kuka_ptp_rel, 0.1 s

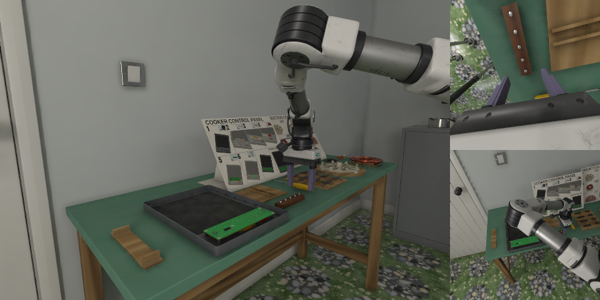R joints -20 108 110 118 82 65 -157, 591 -239 51, 0 0 -100, 90 -45 -1, 65. Torso joints 606. Base. Camera 529 595 299, 36 -92 -16, -93 -37 -2

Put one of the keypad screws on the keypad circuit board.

PTP_REL {A1 0.37, A2 -0.44, A3 0.63, A4 -0.37, A5 0.52, A6 -0.27, A7 -0.62}
GRIP(24.8)
